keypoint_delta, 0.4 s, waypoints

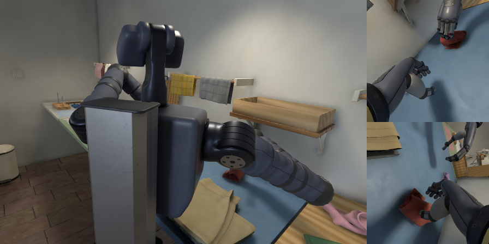R 281 483 935, 24 92 31, -87 7 49, 50, tips 15 14 124, 21 79 125, 4 79 126, -13 80 122, -27 82 109. L 46 453 1030, 17 98 6, -92 18 -36, 40, tips 15 -19 124, 21 -74 126, 4 -74 125, -12 -75 122, -28 -77 109. Base. Camera 556, 1 27 96, 100 -5 0

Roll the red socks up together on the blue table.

R577504475399522527413468518t500500500r500500500l500500500 L500500500496501498504499502t500500500i500500500m500500500r500499500l500500500 B500500500
